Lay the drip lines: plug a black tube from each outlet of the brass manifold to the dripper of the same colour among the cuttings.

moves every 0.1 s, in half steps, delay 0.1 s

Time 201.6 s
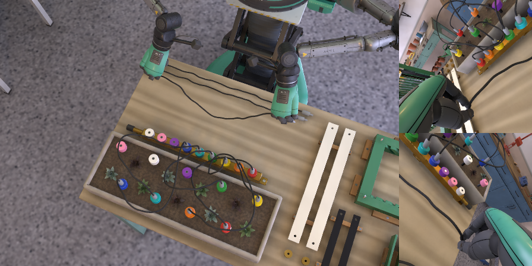C569 R445821425486597519460512409000t515540625i516555627m506544565r490542558l479541552e418760511 L545811378525597500531492595000t515462625i516446626m507456566r490458558l478459553e626758416

R477462453493506464500 L461446447520490531500e480486494
R476462450493506464500 L458450444520490531500
R475462448493508464500e502498486 L457450442518490531500l500500499
R475462448493508464500e505494481 L457450442518490531500
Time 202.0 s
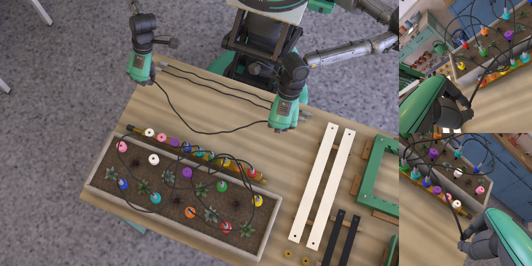C569 R441812415513598514460518410000t515540625i516555627m506544565r490542558l479541552e417761511 L536800368501599516527485595000t515462625i516446626m507456566r490458558l478459553e622756415

R477462447493508464500 L456452445517490529500
R485468446492506466500 L450460450515490528500l501500500
R496476441492506471500 L439472455511490526500m500500501l501500501
R511484436492504477500 L424486461508492523500r500501501
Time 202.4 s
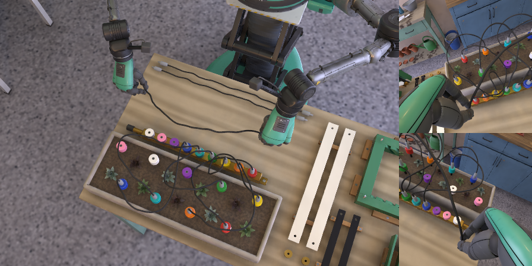C569 R438804402540591507461524411000t515540625i516555627m506544565r490542558l479541552e418761505 L525789356478593528525478594000t516462625i516446626m507456566r490458558l478459552e613756411

R526492430491504484500 L411500467504494518500m500500502l500501502
R535496426489504490500 L403510473500496515500r500501502
R540498423490504491500e525498443 L398516477498496514500e421506489
R543500424490504491500m500500501r500500501l500500501e529500441 L394518479498494514500m500500501e416508493
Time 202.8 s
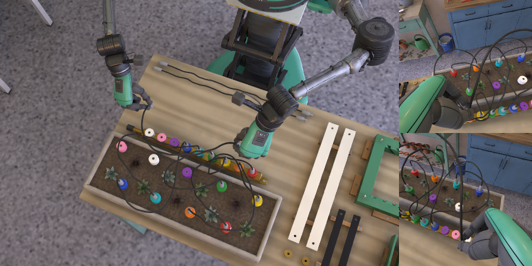C569 R443801387552586500462524411000t515540625i516555627m506544565r490542558l479541552e421762494 L506788349464588531524477594000t516462625i516446626m507456567r490459560l479460554e597758406

R541502425490504491500e529506441 L397518480498494514500e409516496
R540504428488502492500m500500502r500499502e529510446 L402524480496496515500e415524500
R537508436487502495500m500500502l501500501 L409530483493496514500e425524504
R529520452484502498500l501499502 L432548489489498514500
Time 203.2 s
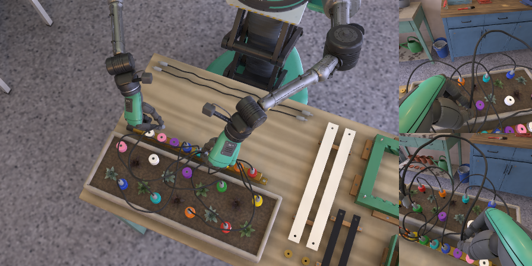C569 R452801370557582493462519410000t516540625i516555627m506544566r490542559l478541553e428763481 L484792344454584528523481595000t516462625i516446626m507456568r490459561l479460555e578761406

R521528469481502502500m500500501r500500501 L455564492483498512500
R511536486480502504500m500500501 L479572496481498511500
R505538498481502506500 L494566501483500510500
R502532504487500506500m500500499r499500499l500501499 L502548504488500507500
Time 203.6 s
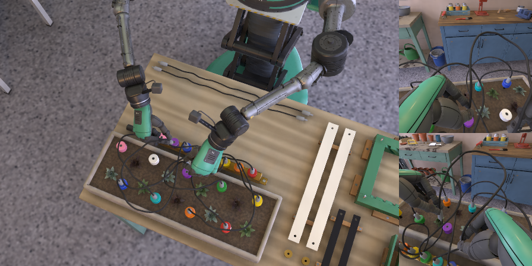C569 R457807362557580482461508408000t516540625i516555627m506544568r490541561l479540555e429767478 L472805341447582519523492597000t516462625i516446626m507456568r490459561l479460555e574767405

R502520504493500503500m500500498r499501498 L502528504493500503500
R501508502496500502500l500501498 L501510502m500500499r499500499
Rm500500498r500501498 L501504502m500500498r499499498l500499499
Ll500499498
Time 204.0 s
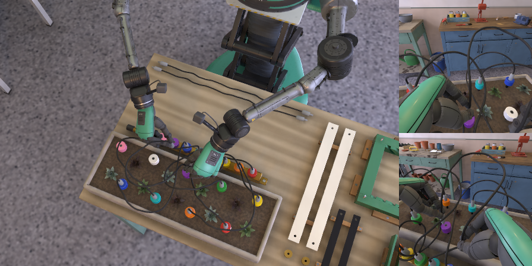C569 R457812362555581477460500408000t516540625i516555627m506544567r490542559l478541554e427769480 L472812341444581514524499597000t516462625i516446626m507456568r490459560l478460555e577770404

Lm500500498r500499498
hold
hold
R499514513 L498502501500500504500
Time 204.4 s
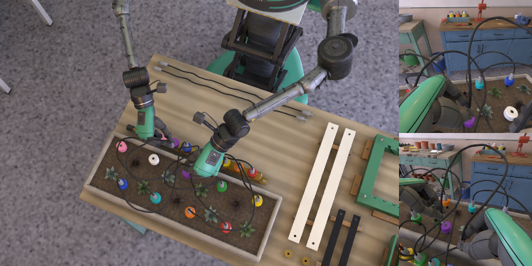C569 R457812362554581477460500408000t516540625i516555627m506544565r490542558l478541553e427769480 L472812341444581514524499597000t516462625i516446626m507456566r490458558l478459553e577770404

R498536531 L496508502500500509500e509500500
R498548540497500499500 L498512501500500509500
R498546540e481508530 L501510497
R498540531e486506524 L502510495
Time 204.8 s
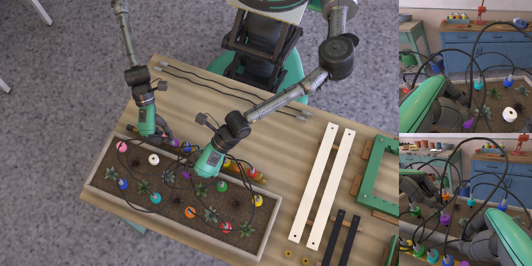C569 R456819367554580476460500408000t516540625i516555627m506544565r490542558l478541553e424770484 L472814341440579514524500597000t516462625i516446626m507456565r490458558l478459553e579771404

R498532521499500498500e491506515 L501510493
R499526512 L503512497
R498516505 L503514501
R498512501 L504522505498498501500
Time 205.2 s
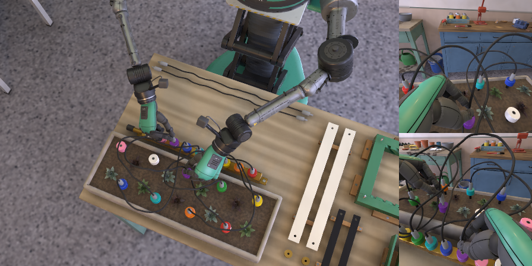C569 R456826372555580475460499408000t516540625i516555627m506544565r490542558l478541553e422771488 L472816340440578514524500597000t516462625i516446626m507456565r490458558l478459553e578772403

R497510499 L503534507494500501500
R498510501 L502534505
R498514501 L502532504499500498500m500500501r500500501l501500501
R499526503496500502500 Lm500500502r500501502
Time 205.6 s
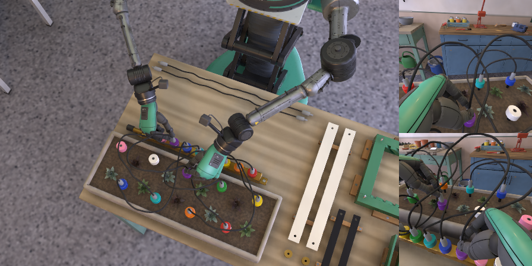C569 R456828372555580475460499408000t516540625i516555627m506544565r490542558l478541553e422773488 L473818341438578511523505597000t516462625i516446626m507456565r490458558l478459553e580773403

R499536503493500505500 Ll501501502
R500538504495500504500 L499530498m500500502
R501532502m500500501r500500501 Lr500500501
R500532500503500501500m500500502r500499501l500500501
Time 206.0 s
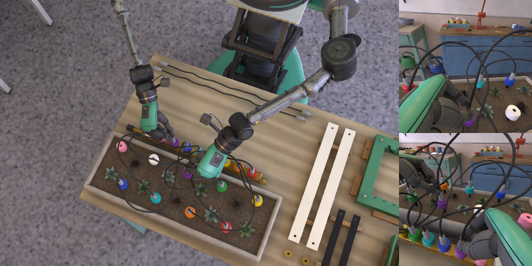C569 R456830373554579470460493409000t516540625i516555627m506544565r490542558l478541553e421773489 L473818342437577511523505597000t516462625i516446626m507456568r490459560l479460555e580773403

Rr500499502l500499501
R497530499m500500502l501499502
hold
Rr500500501
